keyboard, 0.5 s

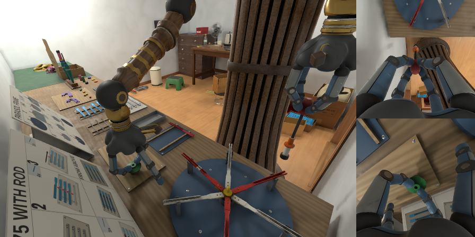R -185 449 403, 1 100 0, -55 0 -84, 17, tips 0 -19 162, 127 0 171, 0 18 162, -121 0 174. L 353 223 406, 0 100 0, -100 0 4, 19, tips 0 18 178, 19 0 178, 0 -20 179, -19 0 179. Base. Camera 484, -2 53 85, 100 5 0

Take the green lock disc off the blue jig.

R> z7 thumb 0 -7 2 index 7 0 -4 middle 0 8 2 L> x15
